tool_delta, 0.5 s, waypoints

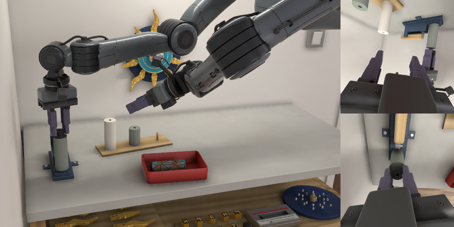R -294 465 1081, 0 100 0, 83 0 56, 24. L -85 413 1164, -79 53 31, -36 -1 -93, 58. Base. Camera 609, 1 35 94, 100 -3 0

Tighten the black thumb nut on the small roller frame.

R501501500500500578486 L500500500 B500500500
